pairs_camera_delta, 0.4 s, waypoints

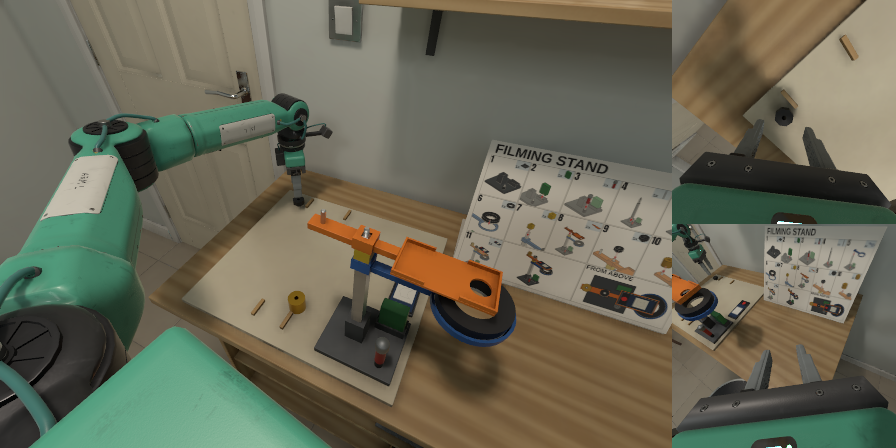R 458 190 273, -15 -6 99, 98 -12 14, 36. L -109 -105 885, 0 74 67, 21 66 -72, 58. Base. Head 34 42. Camera 600, 0 -74 -68

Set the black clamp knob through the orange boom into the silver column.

R: position x=+0 y=+0 z=+0 | L: position x=+2 y=+39 z=+36 rotation rx=+0.2 ry=-1.0 rz=-0.9 | base forward=+0 left=+0 turn_left=+0.0
